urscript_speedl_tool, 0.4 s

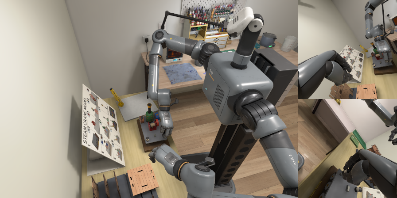R 79 847 633, -22 97 -12, 26 -6 -96, 6, tips 16 36 123, 25 60 124, 6 58 124, -14 43 56. L 39 652 366, -25 91 33, 63 41 -66, 4, tips 17 -36 124, 24 -57 124, 6 -56 125, -13 -57 121. Base. Camera 948, -1 68 74, 100 1 0

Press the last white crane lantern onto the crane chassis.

speedl(in_tool([0.003, -0.002, 0.007, 0.02, 0.04, 0.00]), a=5) # right
rq_move(255) # right
set_thumb([0.000, 0.000, 0.000]) # right
set_index([0.000, 0.000, 0.000]) # right
set_middle([0.000, 0.000, 0.000]) # right
set_ring([0.000, 0.000, 0.000]) # right
speedl(in_tool([0.000, 0.000, 0.000, 0.00, 0.00, 0.00]), a=5) # left
rq_move(245) # left
set_thumb([0.000, 0.000, 0.000]) # left
set_index([0.000, 0.000, 0.000]) # left
set_middle([0.000, 0.000, 0.000]) # left
set_ring([0.000, 0.000, 0.000]) # left
set_base([0.000, 0.000, 0.000])
